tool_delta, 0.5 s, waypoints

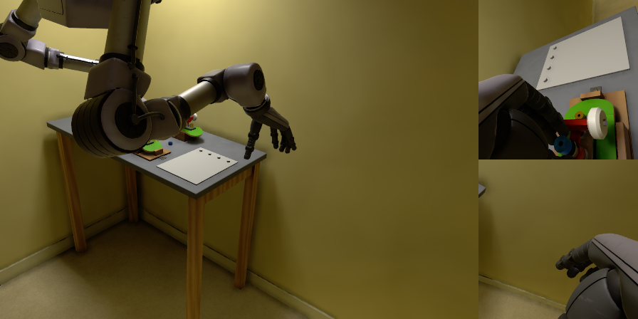R 96 343 795, 0 100 0, 76 0 65, 96, tips 15 -12 123, 26 105 124, 5 106 125, -16 106 122, -40 102 103. L -364 469 1241, -1 100 -1, -100 -1 5, 20, tips 15 -29 124, 22 -64 126, 5 -64 125, -12 -43 55, -28 -40 51. Base. Camera 1348, 4 43 90, 100 -8 0

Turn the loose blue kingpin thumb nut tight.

R499500500500500500500t500500500 L500497498501500367500t500500500i500500500m500500501r500501505l500501504 B500500500
